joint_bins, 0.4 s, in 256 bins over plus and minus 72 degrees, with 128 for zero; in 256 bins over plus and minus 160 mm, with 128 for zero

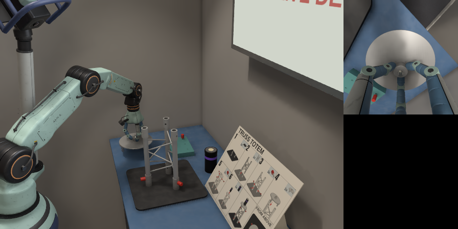R joints -68 54 63 -9 60 -51, 215 603 94, -1 0 -100, -55 83 1, 26, tips 0 -21 146, 18 10 146, -18 11 146. Torso joints 235. Base. Camera 622 -835 858, -14 91 -40, 99 13 -4

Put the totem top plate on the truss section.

131 115 128 128 140 135 19 128 132 125 123 125 124 133 126 123 128 128 128 128
